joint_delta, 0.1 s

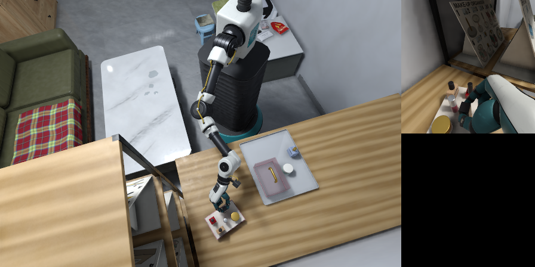R joints 11 59 66 10 -58 125, 421 -789 101, 58 -26 -77, -41 -91 0, 7, tips 16 31 124, 16 60 125, 6 45 62, -10 43 56, -22 42 51. Torso joints 289. Base. Camera 473 -872 1141, -33 29 -90, 80 58 -10

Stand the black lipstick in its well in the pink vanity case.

R506491490492506497493t501512496i502488496m500500500r500500500l500500500 B500500500
